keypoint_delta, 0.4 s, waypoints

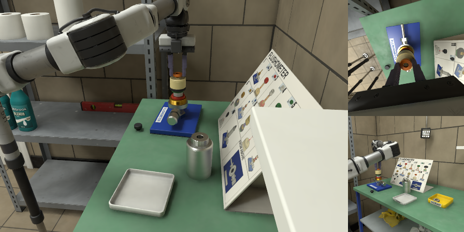R 10 293 856, 1 100 0, 99 -1 -11, 31. Base. Camera 477, -1 47 88, 100 1 0

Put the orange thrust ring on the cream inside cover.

R500505500510499499489499501 B500500500
